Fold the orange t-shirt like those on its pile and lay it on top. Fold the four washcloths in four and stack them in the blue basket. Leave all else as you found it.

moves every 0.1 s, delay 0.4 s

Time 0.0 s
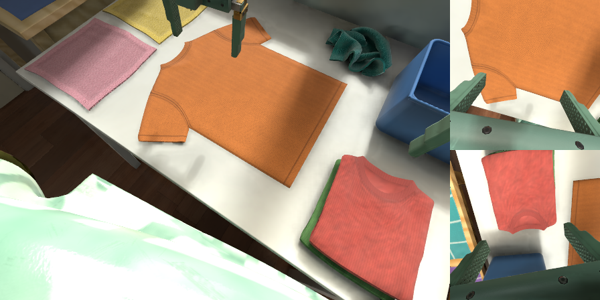C566 R573563272500600501411500545110e627523225 L493572336501600500590499456110e420528331 E526565

hold
E492497
E470490
E439480
E406470
E378461
L500499499 E358455
E350452
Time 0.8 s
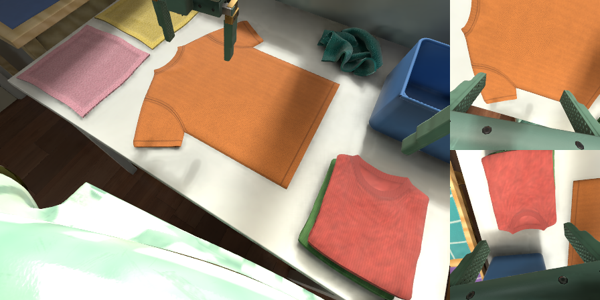C564 R571563276500600501408500539110e627523233 L486572335501600500592499462110e414528326 E523564

R500499499 E354453
L500500500 E369458
E394466
E429477
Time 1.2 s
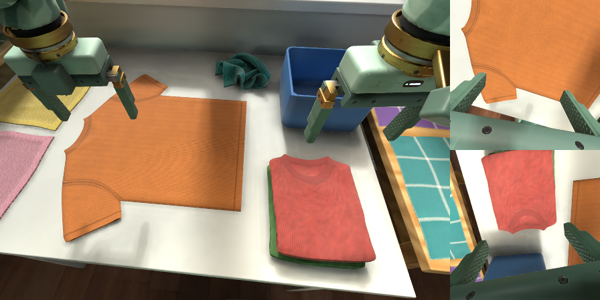C555 R541566303500600501401500489110e611526293 L439575312501600501599499512110e380531269 E493555

hold
hold
hold
hold
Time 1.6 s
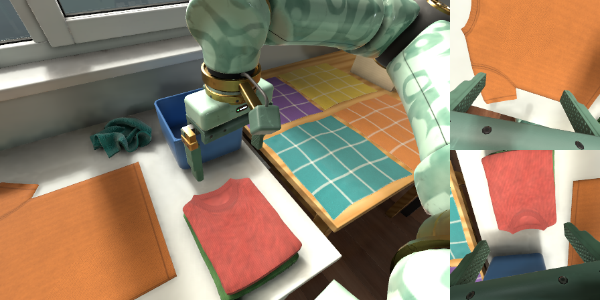C545 R499569312499600500421500439110e564530339 L406578267500600501579499561110e378535200 E462545

hold
hold
hold
R501498499 L500498499
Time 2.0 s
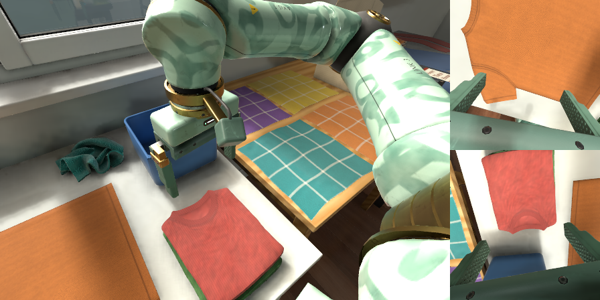C543 R491570311499600500427500432110e554530344 L403579258500600501573499568110e382535189 E457543

R501495499e502493498 L501494499e502491498
R501490499e503486496 L501489499e504482497
R501484499e504481495 L501483499e505477496
R501481499e504477494 L501481499e506474496
R500477499501500501500e505473493 L501477499e507471496
R501473499e505470492 L501472499501500501500e508468496
R501470499e505469492 L501469499e508467496
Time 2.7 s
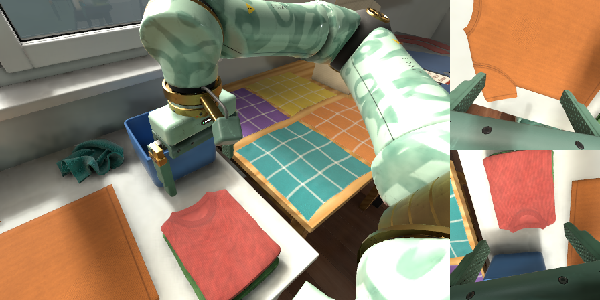C543 R490570312499600500427500432110e553530345 L402579259500600501573499568110e381535189 E457543

R501472500e504471493 L501472500e508469497
R500476500e503474493 L500477500e507473498
R500477500e503473493 L500476500e507474498
R500477499e503474494 L500477499e507474498
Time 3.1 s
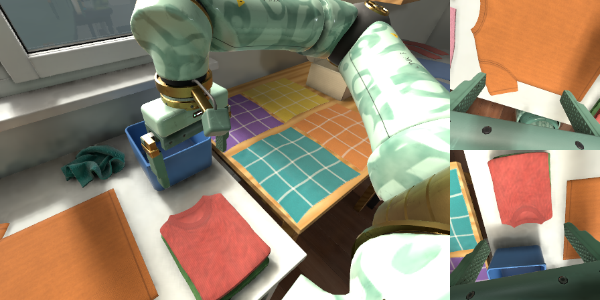C543 R487569315499600501427500432110e552529345 L399577262499600502573499568110e381532191 E457543

R500476499e503473494 L500476499e507473497
R501477500e503474494 L500477499e506474498
R501480500e503478495 L501480500e505479499
R500482500e502480495 L501482500e505481500
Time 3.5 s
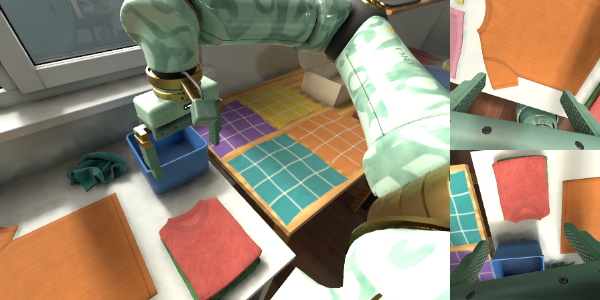C543 R484569319499600501427500432110e550527346 L396577266499600502573499568110e381530194 E457543

R500479500e502477495 L500479500e505477499
R501481499e502479495 L500481499e505479499
R500482499500500500500e501481496 L500482499e504481499
R499484500e500482497 L500484500e504483499
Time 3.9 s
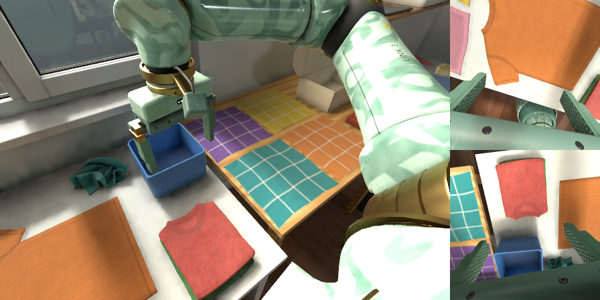C543 R481569322499600501427500432110e549525346 L393577269499600502573499568110e380528196 E457543

R500481500e501479496 L500481500e505479500
R501477500e502475495 L500477500500500499500e505475500
R501476500e502474495 L501476500e505475500
R500477500e501474495 L501477500e505475500
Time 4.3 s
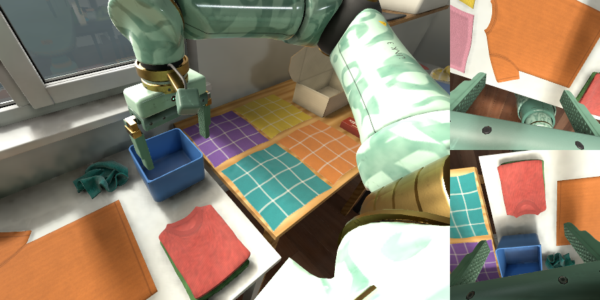C543 R479569324499600501427500432110e547524346 L391577271499600502573499568110e380527198 E457543

R500479500e501476496 L500479500e504477500
R500479500e501476496 L499479500e504477500
R500479500500500500500e501476496 L500480499e504477500
R500482500e500478497 L501482499e504479500
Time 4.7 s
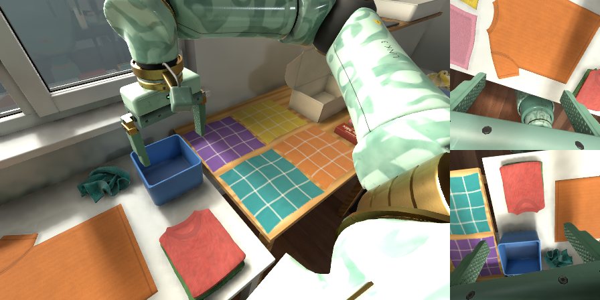C543 R476569327499600501427500432110e546524347 L388578274500600502573499568110e380527200 E457543

R500486500e501481497 L500486500e503482501
R500491500e500486498 L500490500e502487501
L500496500e501494501
L500498500500500500500
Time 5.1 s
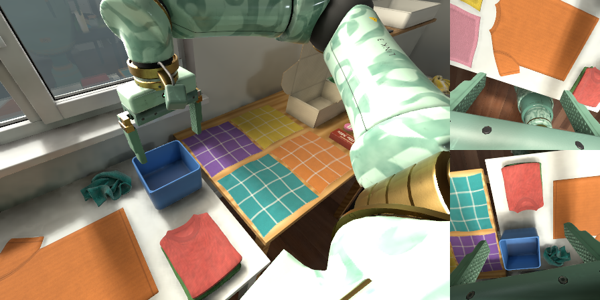C543 R475570329499600501427500432110e544523347 L386579275500600501573499568110e380527202 E457543

hold
hold
hold
hold
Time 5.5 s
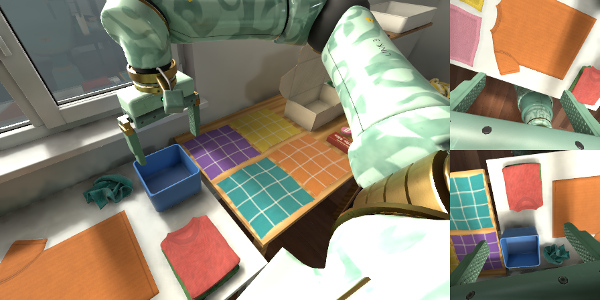C543 R474572330499600501427500432110e544523347 L386581277500600501573499568110e380526203 E457543

E509500
E530500
E559500
E590500
E618500
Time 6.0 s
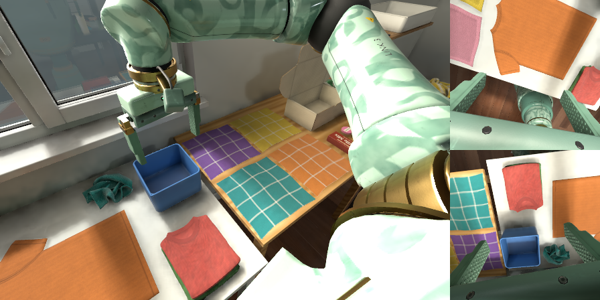C543 R474572330499600501427500432110e544523347 L386580277500600501573499568110e380526203 E457543

E640500
R500499500499500500500 E656500
E665500
E667500
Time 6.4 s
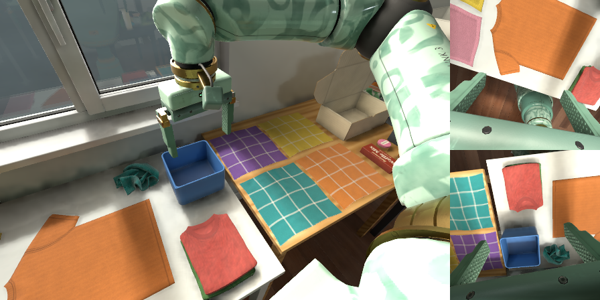C543 R494572333499600501415500448110e566523336 L397580298500600501585499552110e377526228 E469543

E661500
E645500
E623500
E595500
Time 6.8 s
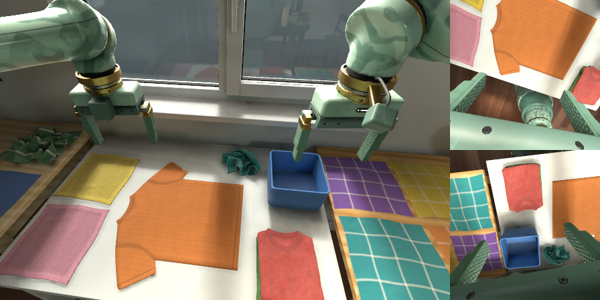C543 R556572317499600501400499508110e617523277 L458580346501600501600499492110e400526300 E505543

E563500
hold
hold
hold
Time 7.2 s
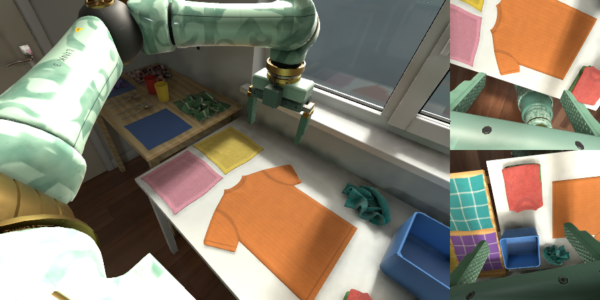C543 R598572265500600501426499567110e622523197 L537580348501600500575499433110e463526346 E542543

hold
hold
hold
hold
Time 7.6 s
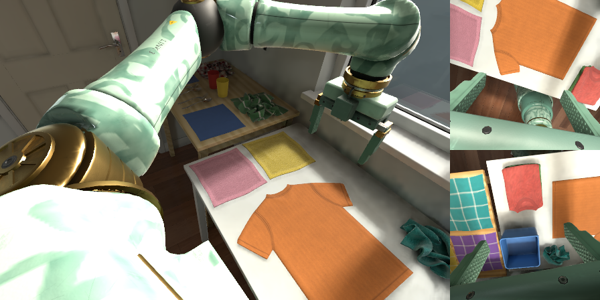C543 R603572243500600501442499581110e612523172 L561580337501600500559499419110e489526352 E554543

R499501500 L500501500
R499505500e500502500 L500505500e501505500
R500510500e501508500 L500511500e501510501
R500515500e502515501 L500516500e501515502
R500520500e503520501 L500520500e501519503
R500525500e504523501 L499525500500500501500e501523503
R501524500500500500500e504522501 L500525500e502522503
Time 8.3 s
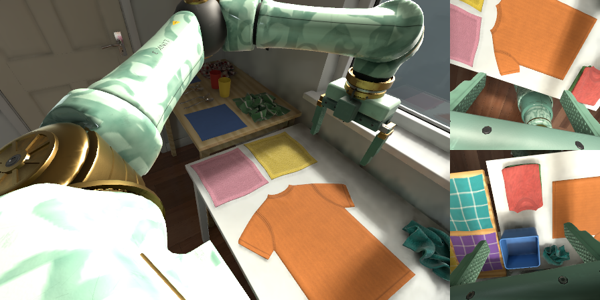C543 R603572243500600501442499581110e612523171 L562580337501600500558499419110e490526352 E554543

R500521499e503519501 L500521500e502519504
R500519500e503519501 L500518500e501518503
R499521500e504523501 L499521499e501521504
R500523500e505525501 L500523500e501523505
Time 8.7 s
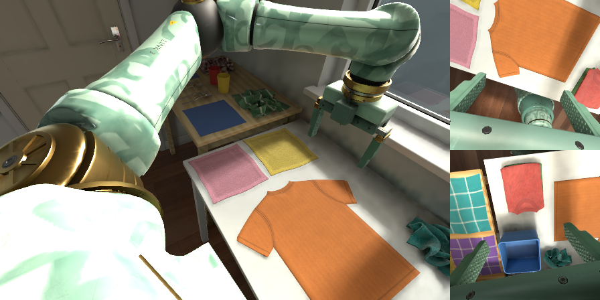C543 R602573242500600501442499581110e611522170 L560581336501600500558499419110e489526352 E554543

R500522500e505523501 L500522500e501521505
R500520499e504521501 L500520500e501519504
R499520499e505521501 L499520499e501519505
R499520500e505521502 L499519499e501520505
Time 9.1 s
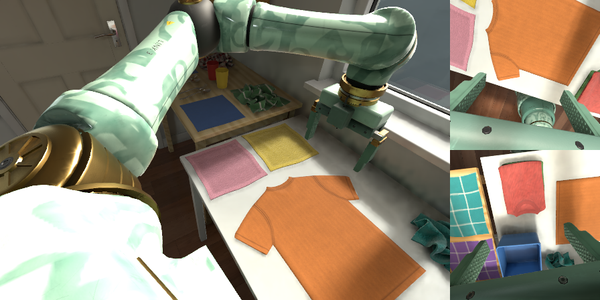C543 R600574240500600501442500582110e611523169 L558582334500600500558500419110e487526352 E554543

R500521500e505523502 L500521500e501522505
R500520500e505522502 L500520500e502521505
R499521499e506523502 L500521500e502521505
R499521499e506524502 L500522499e502521505
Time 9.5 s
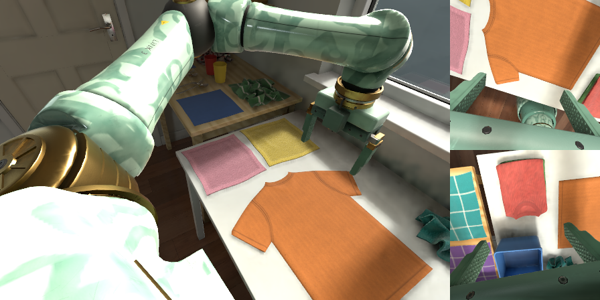C543 R597574238500600501442500582110e610523167 L555582332500600500558499419110e485526352 E554543

R500520500e506523502 L499520499e501520505
R500519500e505520502 L499518500e501519505
R499519499e505521502 L499519500e502519505
R499518499e506521502 L500518500e502519505
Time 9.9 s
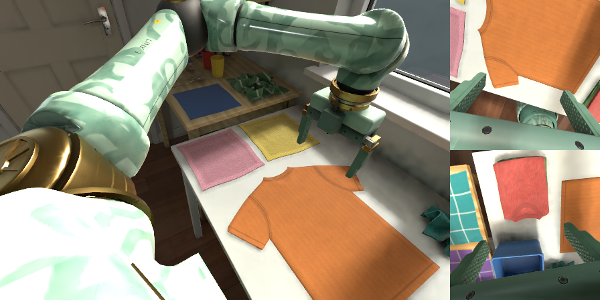C543 R594573236500600500442500581110e609523166 L552582330500600500558499419110e482525352 E554543

R499517499e506521502 L500516499e501518505
R499513499e506519502 L499513499e501516505
R499507499e504514501 L499507499
Re501504501 L499502499500500499500
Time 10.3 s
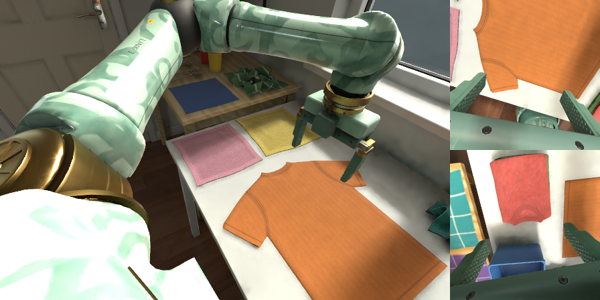C543 R591573234500600501442500582110e608524164 L549582328500600500558499419110e480525351 E554543

hold
L498500499500500500500
R500501500500500500500
R500501500
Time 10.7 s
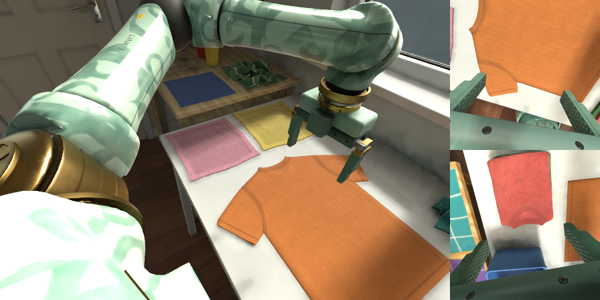C543 R587570231500600501442500582110e607523162 L545579325500600500558499419110e477523351 E554543

E498501
E482506
E453516
R500500500 E418527
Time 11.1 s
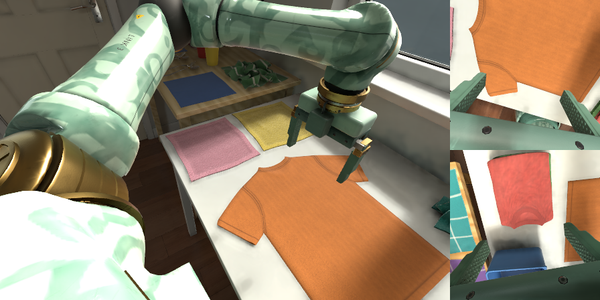C543 R587571231500600501442500581110e607523162 L545579325501600500558499419110e477523351 E554543

E390536
E378541
L500500500 E383539
E406532
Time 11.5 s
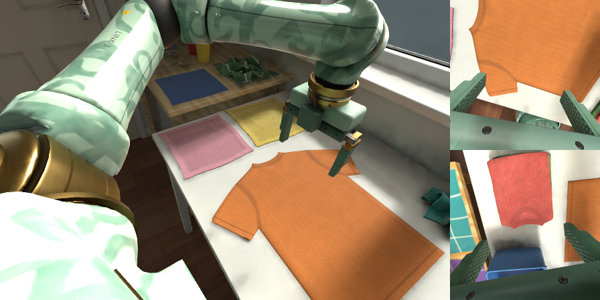C545 R586570241500600501434500575110e613523174 L535579330501600500567499425110e464522348 E548545

E441520
hold
hold
hold
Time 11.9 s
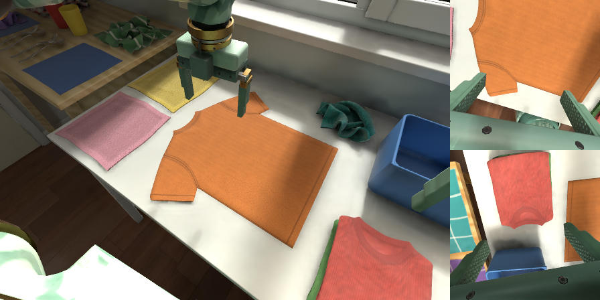C554 R574567278500600501408500540110e626520229 L489576337501600500592499461110e417519323 E523553

hold
hold
hold
R490504499500501500496 L495504493500498500496
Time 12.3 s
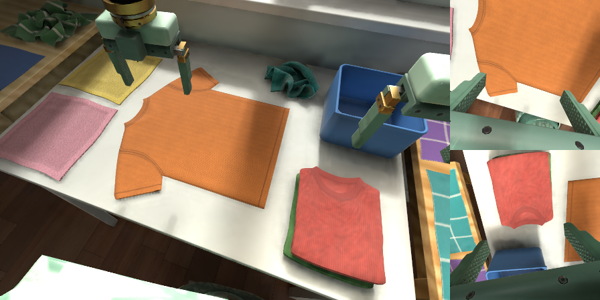C558 R563566293500600501402500521110e624518255 L468575334501600500598499480110e400518306 E512557

R479509499500501500490 L490508486500497500490
R472513500500501500500 L486512482500496500500
R469515500500502500493 L485514481500495500492
R468518500500502500500 L485516480500495500500
R467521500500502500492 L484518478500494501492
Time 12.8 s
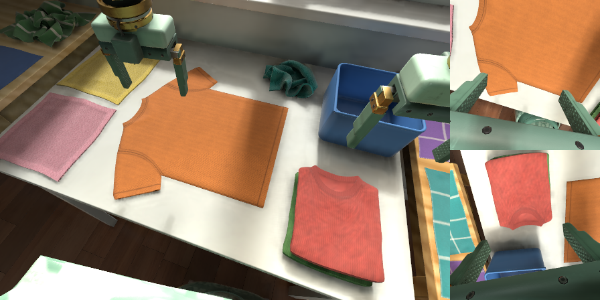C558 R560567293500600500402500521100e623519257 L467576332501600500598499482100e399518305 E512557

R466524500500502500500 L484521478499494501500
R467526501501503500492 L485522478499494500492
R468528502501503500500 L485524479500493500500
R470530501500502501491 L486525479500493500491
